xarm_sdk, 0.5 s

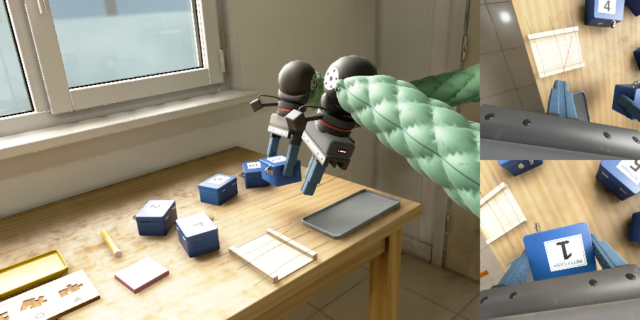R 773 175 114, 22 26 -94, 59 -81 -8, 90. L 680 361 143, 37 0 -93, 44 -88 18, 0. Camera 590 1049 448, 29 -90 -33, -96 -27 -9
right.set_servo_cartesian([773.4, 175.0, 114.4, -174.9, -19.0, 34.4])
right.set_gripper_position(692)
left.set_servo_cartesian([680.0, 361.5, 143.3, 169.3, -18.7, 29.8])
left.set_gripper_position(0)

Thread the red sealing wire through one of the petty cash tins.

right.set_servo_cartesian([751.7, 211.5, 153.4, -164.0, -25.8, 59.3])
right.set_gripper_position(616)
left.set_servo_cartesian([629.0, 313.3, 205.8, 149.8, -13.6, 10.9])
